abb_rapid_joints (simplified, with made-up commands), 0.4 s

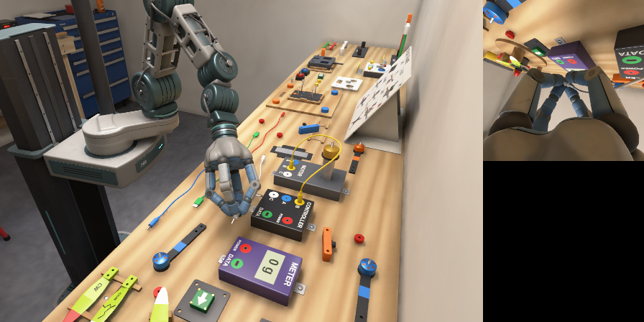R joints -40 64 14 129 29 -5 -38, 531 -226 109, 34 -69 -64, 94 20 29, 8, tips 0 -11 155, 19 0 157, 0 16 156, -9 0 154. Torso joints 577. Base. Camera 677 -719 570, -22 81 -55, 96 26 1
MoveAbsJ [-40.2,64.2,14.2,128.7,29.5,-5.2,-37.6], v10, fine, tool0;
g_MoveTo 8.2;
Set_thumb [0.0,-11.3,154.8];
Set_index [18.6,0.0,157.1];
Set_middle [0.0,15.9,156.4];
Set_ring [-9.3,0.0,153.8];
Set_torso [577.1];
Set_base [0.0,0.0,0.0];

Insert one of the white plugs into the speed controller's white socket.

MoveAbsJ [-34.5,70.9,0.6,132.3,-1.9,8.8,-23.4], v200, fine, tool0;
g_MoveTo 0.0;
Set_thumb [0.0,-8.7,153.4];
Set_index [5.3,0.0,150.5];
Set_middle [0.0,4.0,150.1];
Set_ring [-4.9,0.0,151.4];
